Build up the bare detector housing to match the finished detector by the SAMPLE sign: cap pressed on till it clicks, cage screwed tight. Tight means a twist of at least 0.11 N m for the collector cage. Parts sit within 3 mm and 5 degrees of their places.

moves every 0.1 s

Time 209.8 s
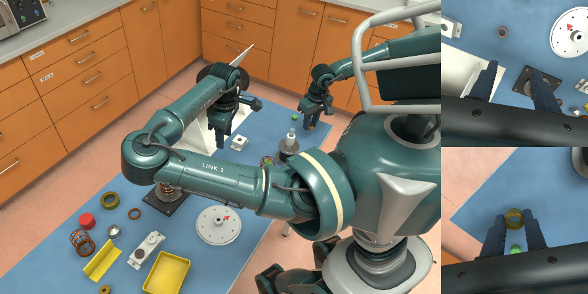C546 R579710470500600500411500454025e649628474 L501675418500600500462500408046e463620353

R482459477
R481460476e483478497
R480461476e481475495
R480462475
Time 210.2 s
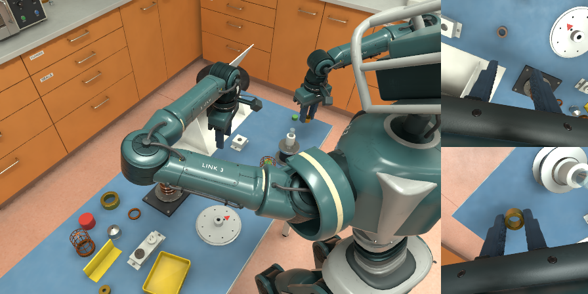C546 R569689459500600500411500454025e642618472 L501675418500600500462500408046e463620353

R480462474
R479463474
R479467475
R482475477
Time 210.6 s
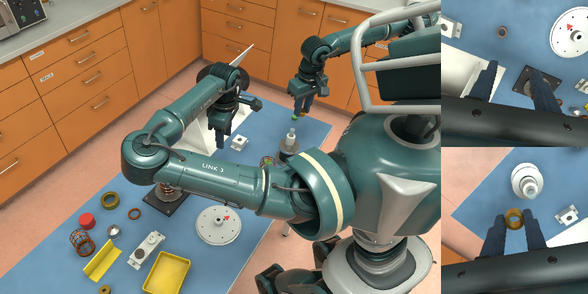C546 R560673447500600500411500454025e632609469 L501675418500600500462500408046e463620353

R486487482
R492502490
R496511497
R499510500e499502501
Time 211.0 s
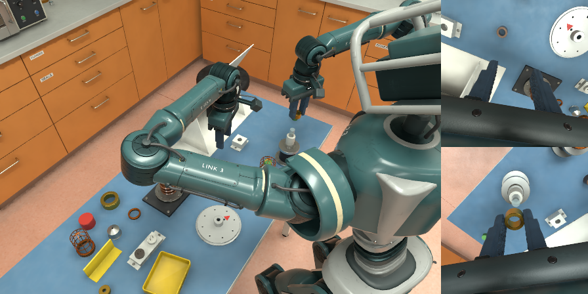C546 R556672442500600500411500454025e626609468 L501675418500600500462500408046e463620353

Re501499500
hold
hold
R499508500
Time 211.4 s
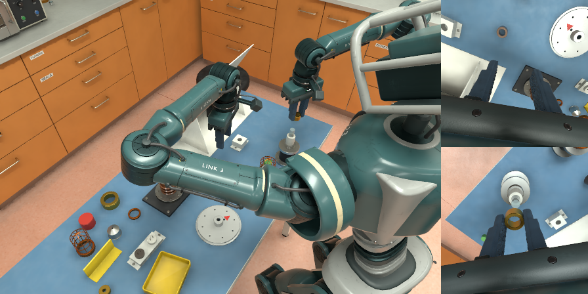C546 R556673442500600500411500454025e626608468 L501675418500600500462500408046e463620353

R499516500
R499521500
R499522501
R499518500
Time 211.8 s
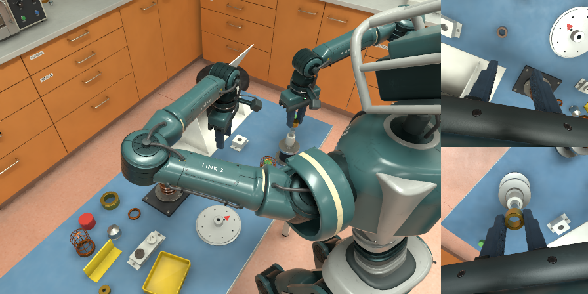C546 R556680442500600500411500454025e624612469 L501675418500600500462500408046e463620353

R500512500
R500509500
R500507500
R500504500
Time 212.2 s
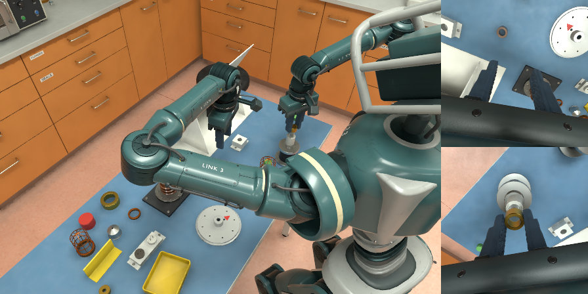C546 R556686442500600500411500454025e624615470 L501675418500600500462500408046e463620353

hold
hold
R500508500e499500500
R500515500
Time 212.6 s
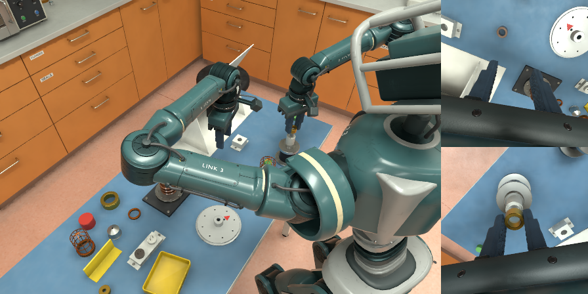C546 R556688442500600500411500454025e623615470 L501675418500600500462500408046e463620353

R500514500
R500510500500500501519
R500506500
R500501500500500500500
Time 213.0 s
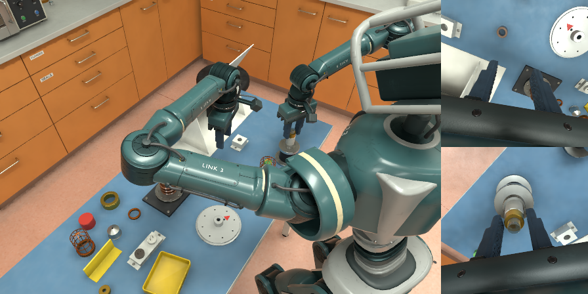C546 R556693442500600500411500454037e623617470 L501675418500600500462500408046e463620353

R500500500
hold
R500500500
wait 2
R500489500
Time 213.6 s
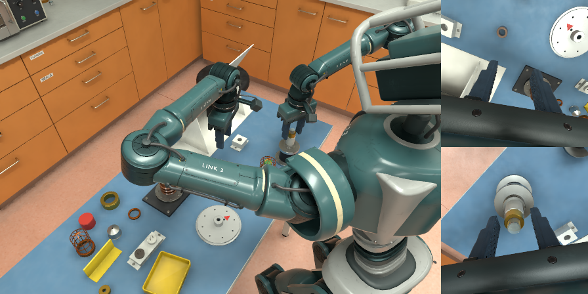C546 R556693442500600500411500454044e623617470 L501675418500600500462500408046e463620353

R500477500
R501472503
R503474508500500500505
R506484521
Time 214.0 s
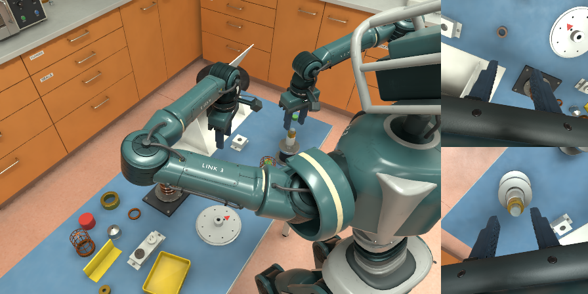C546 R556682444500600500411500454045e626613469 L501675418500600500462500408046e463620353

R509496533
R512507541
R513514544e519510505
R513518545
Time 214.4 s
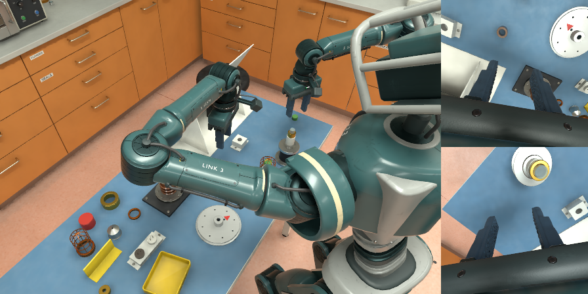C546 R561683461500600500411500453049e635616472 L501675418500600500462500408046e463620353

R513520543
R513522542
R512524542
R512526541
